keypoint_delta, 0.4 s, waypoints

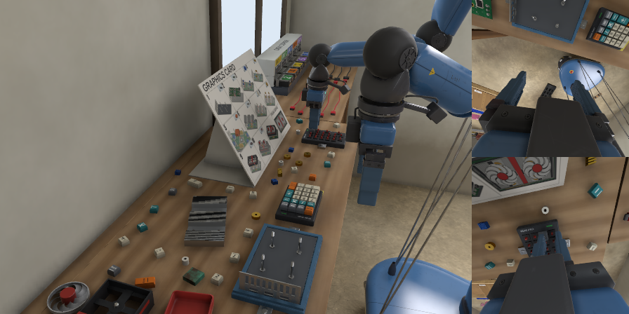R 258 517 1221, 1 100 2, 34 -3 94, 21. L 227 363 597, 0 100 0, 26 0 97, 94. Base. Camera 564, 0 47 88, 100 0 0

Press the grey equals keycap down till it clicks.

R500508500500500500500499500 L500500500
